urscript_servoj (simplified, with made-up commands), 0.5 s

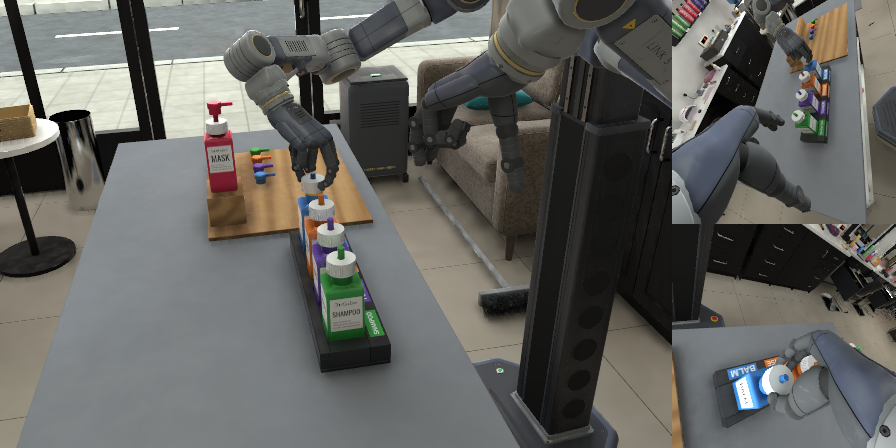R joints 11 64 -62 64 91 -97 -81, 460 9 166, 0 0 -100, -64 77 0, 35, tips 15 21 124, 24 70 125, 6 71 125, -10 43 56, -22 42 51. L joints 85 82 -54 78 110 -108 -59, 381 447 351, 0 0 -100, -48 87 0, 96, tips 15 12 123, 23 -106 124, 6 -106 125, -10 -40 66, -21 -39 60. Torso joints 647. Base. Camera 683 1043 627, -22 -86 -46, -96 26 -3
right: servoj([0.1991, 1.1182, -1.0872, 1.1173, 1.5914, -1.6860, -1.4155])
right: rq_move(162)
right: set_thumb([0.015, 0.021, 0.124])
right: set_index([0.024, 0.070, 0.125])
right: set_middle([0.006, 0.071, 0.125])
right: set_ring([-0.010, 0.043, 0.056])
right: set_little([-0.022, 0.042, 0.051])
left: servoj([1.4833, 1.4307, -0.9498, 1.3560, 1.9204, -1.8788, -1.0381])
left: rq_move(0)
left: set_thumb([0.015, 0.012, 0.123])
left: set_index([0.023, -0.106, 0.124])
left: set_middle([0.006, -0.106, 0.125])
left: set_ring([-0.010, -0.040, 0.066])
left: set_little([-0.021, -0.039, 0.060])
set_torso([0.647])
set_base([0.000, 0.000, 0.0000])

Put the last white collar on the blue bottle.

right: servoj([0.1967, 1.1045, -1.0917, 1.1086, 1.5801, -1.6755, -1.4292])
right: rq_move(201)
right: set_thumb([0.015, 0.031, 0.122])
right: set_index([0.023, 0.065, 0.124])
right: set_middle([0.006, 0.066, 0.124])
right: set_ring([-0.010, 0.043, 0.055])
left: set_middle([0.005, -0.106, 0.125])
left: set_little([-0.021, -0.039, 0.061])
